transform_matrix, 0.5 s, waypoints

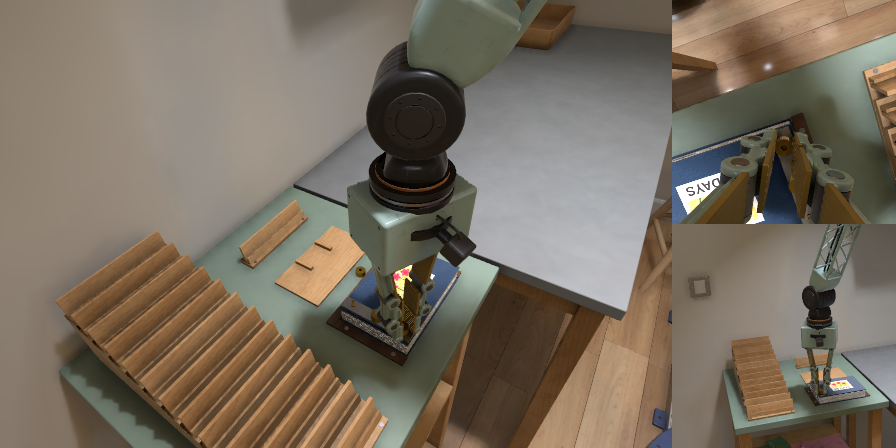R 762 190 66, 0 0 -100, 61 79 0, 17. Base. Camera 664 544 574, 36 -66 -66, -90 -42 -7
matrix: -0.793 0.609 0.002 0.762 0.609 0.793 -0.001 0.190 -0.002 0.000 -1.000 0.066; gripper: 0.017
base: 0.000 0.000 0.000

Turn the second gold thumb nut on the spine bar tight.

matrix: -0.095 0.995 -0.001 0.762 0.995 0.095 0.001 0.190 0.001 -0.001 -1.000 0.066; gripper: 0.000
